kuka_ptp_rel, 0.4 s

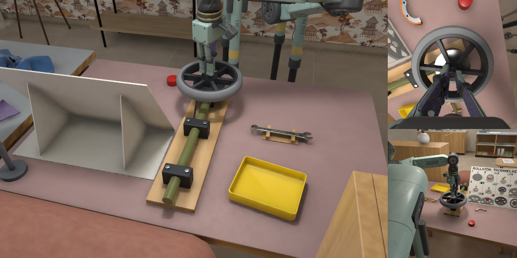R joints -16 114 76 105 62 96 -141, 557 -298 950, 0 0 -100, -74 68 0, 12. Torso joints 565. Base. Camera 1403 -389 1459, -75 4 -66, 7 100 -3

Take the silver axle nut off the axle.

PTP_REL {A1 -0.50, A2 2.23, A3 1.09, A4 -0.29, A5 -1.75, A6 -1.39, A7 -13.82}
GRIP(0.0)
